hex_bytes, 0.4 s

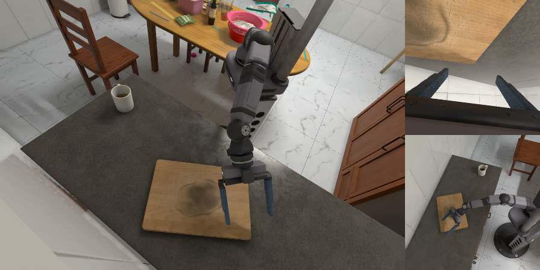R 228 638 135, 22 62 -75, 97 -14 17, 128. Camera 1532, 10 83 56, 99 -12 0

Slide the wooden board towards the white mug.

7376569F37E16C7601000
